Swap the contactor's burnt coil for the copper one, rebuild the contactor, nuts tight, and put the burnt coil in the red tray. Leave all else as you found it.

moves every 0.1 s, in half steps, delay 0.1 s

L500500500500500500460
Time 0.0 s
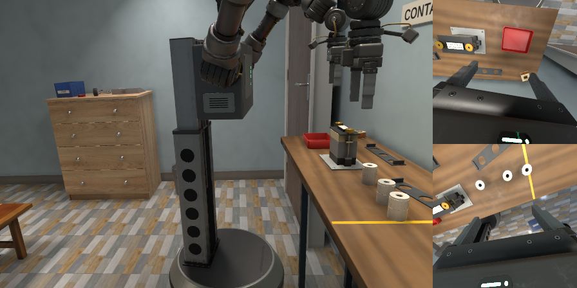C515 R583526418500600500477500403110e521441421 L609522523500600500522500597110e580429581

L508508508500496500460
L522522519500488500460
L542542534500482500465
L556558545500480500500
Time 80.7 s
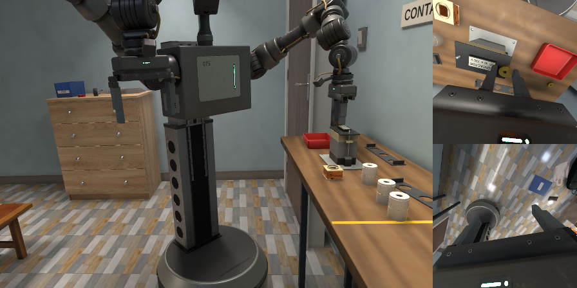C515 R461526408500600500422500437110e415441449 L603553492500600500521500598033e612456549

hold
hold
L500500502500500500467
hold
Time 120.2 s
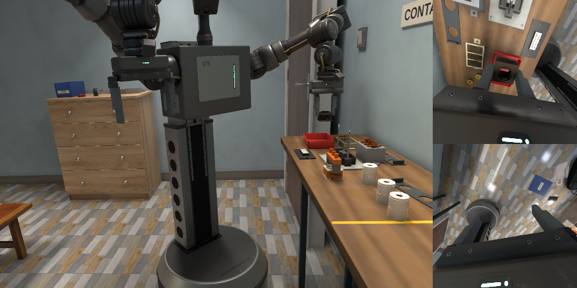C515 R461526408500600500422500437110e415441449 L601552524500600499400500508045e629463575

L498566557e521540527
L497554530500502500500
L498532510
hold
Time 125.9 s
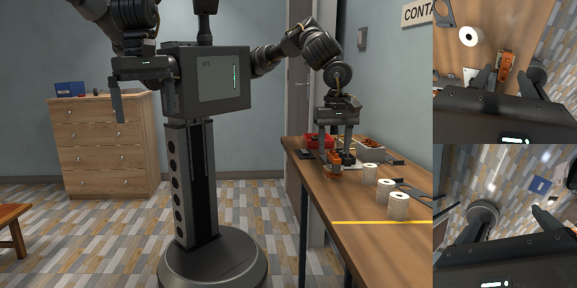C515 R461526408500600500422500437110e415441449 L583566450500600500400500510057e580480511

L500566500
L500550500
L500528502
hold
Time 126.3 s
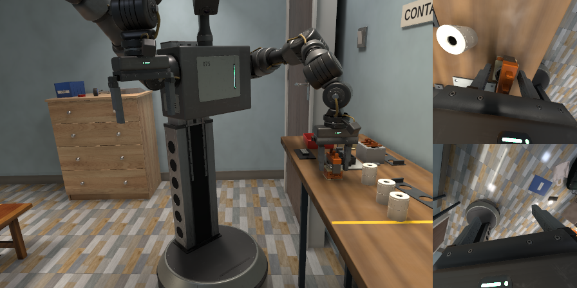C515 R461526408500600500422500437110e415441449 L583579450500600500400500510057e581490510

L500500500
L500498500500500500460
L500498500500500500460
L500500500500500500460
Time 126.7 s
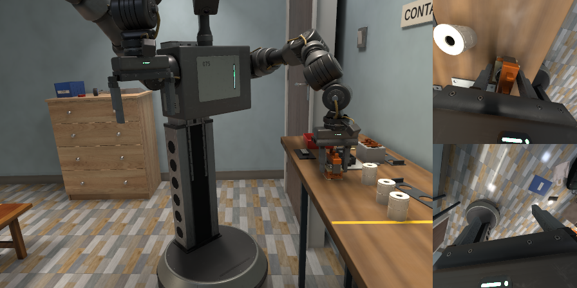C515 R461526408500600500422500437110e415441449 L583579450500600500400500510045e581490510

L500500500500500500490
L500500500500500500490
L500500500500500500490
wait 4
L500476500
L500450502
L503418505
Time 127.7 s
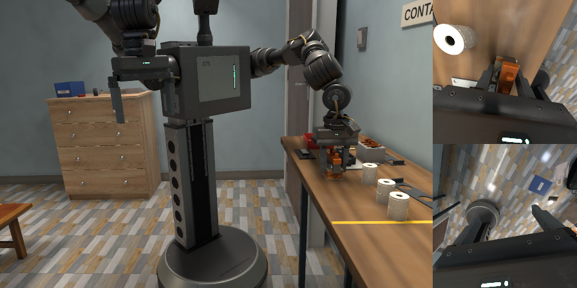C515 R462526408500600500422500437110e415441449 L583577450500600500400500510045e581487510

L507398514
L515390524
L521394533500498500500
L528406547
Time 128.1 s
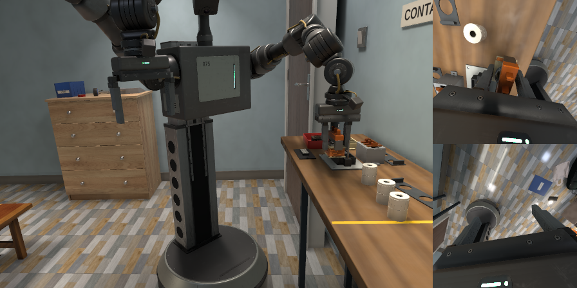C515 R461526408500600500422500437110e415441449 L585557453500600500400500510045e585472516

L536414557
L544424569
L547436576
L545462575
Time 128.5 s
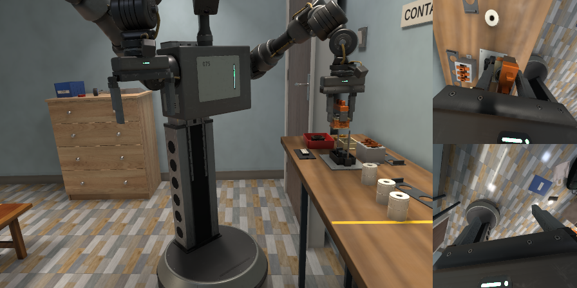C515 R461526408500600500422500437110e415441449 L592541465500600500400500509045e596460529

L542492569
L535534555500498500500
L526570541e550532525
L517596526e539546509
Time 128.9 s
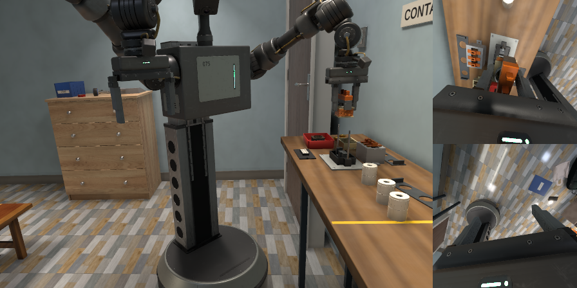C515 R461526408500600500422500437110e415441449 L600540476500600499400500508045e605459538

L509600514
L503584507
L499558504500498500500
L500528502
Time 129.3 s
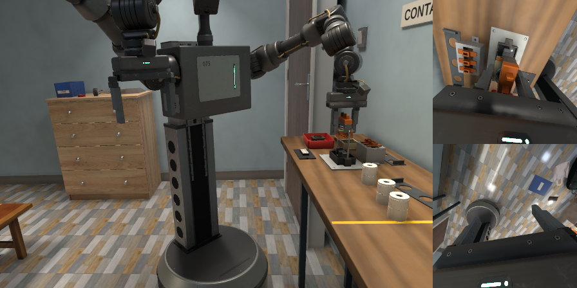C515 R462526408500600500422500437110e415441449 L602561480500600500400500508045e612471538

hold
hold
hold
hold
L500514500
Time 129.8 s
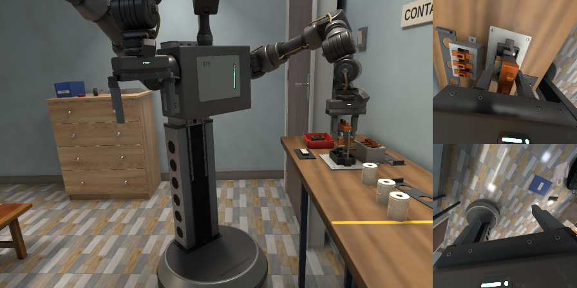C515 R461526408500600500422500437110e415441449 L602564480500600500400500507045e612472537

L500528502
L500540502
L500538500
L498534500
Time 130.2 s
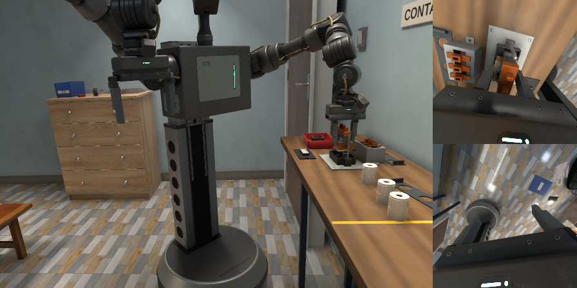C515 R462526408500600500422500437110e415441449 L602569480500600500400500507045e613475536

L500524500
L500512500
hold
hold
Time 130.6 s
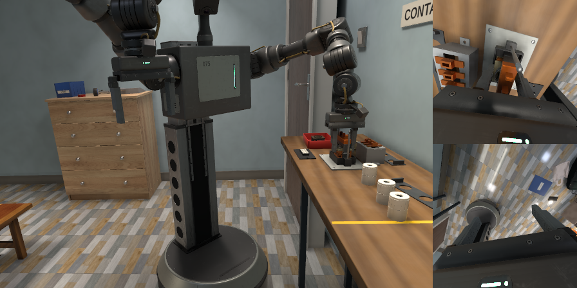C515 R461526408500600500422500437110e415441449 L602574480500600500400500507045e613479535

L500502500500500500513
hold
hold
hold
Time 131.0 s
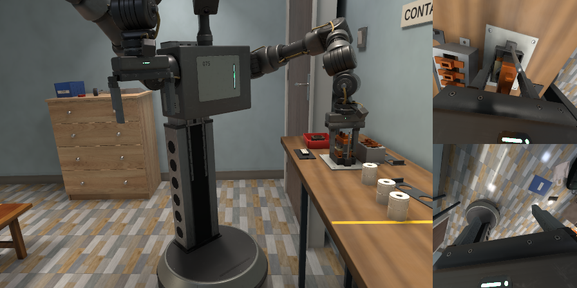C515 R461526408500600500422500437110e415441449 L602575480500600500400500507058e613479535

L500488502
L500466502
L500440500
L500422500
